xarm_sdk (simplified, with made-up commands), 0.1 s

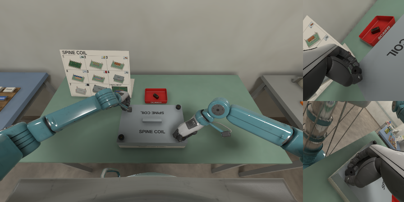R 307 -150 103, 0 -1 -100, -24 97 -1, 19, tips 14 28 124, 24 61 125, 6 63 125. L 484 144 102, 0 1 -100, -99 14 1, 19, tips 16 -29 124, 25 -63 126, 6 -64 125. Base. Head 0 53. Camera 101 0 668, 60 0 -80, 0 -100 0
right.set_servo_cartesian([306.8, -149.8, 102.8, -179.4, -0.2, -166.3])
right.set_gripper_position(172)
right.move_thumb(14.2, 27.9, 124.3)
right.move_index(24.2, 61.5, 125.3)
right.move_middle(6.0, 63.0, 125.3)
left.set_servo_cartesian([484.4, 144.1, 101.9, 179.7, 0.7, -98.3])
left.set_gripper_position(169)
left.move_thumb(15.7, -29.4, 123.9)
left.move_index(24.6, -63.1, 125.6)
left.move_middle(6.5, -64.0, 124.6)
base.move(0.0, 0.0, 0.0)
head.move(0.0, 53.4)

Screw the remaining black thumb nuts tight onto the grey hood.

right.set_servo_cartesian([306.9, -149.7, 102.8, -179.8, 0.3, -192.3])
right.set_gripper_position(37)
right.move_thumb(17.3, 43.2, 120.2)
right.move_index(22.8, 53.5, 123.3)
right.move_middle(6.0, 55.0, 122.3)
left.set_servo_cartesian([483.3, 143.0, 101.9, 179.4, 0.1, -124.3])
left.set_gripper_position(40)
left.move_thumb(16.6, -44.1, 119.4)
left.move_index(22.3, -54.2, 123.0)
left.move_middle(6.4, -58.6, 122.9)
base.move(0.0, -0.1, 0.0)
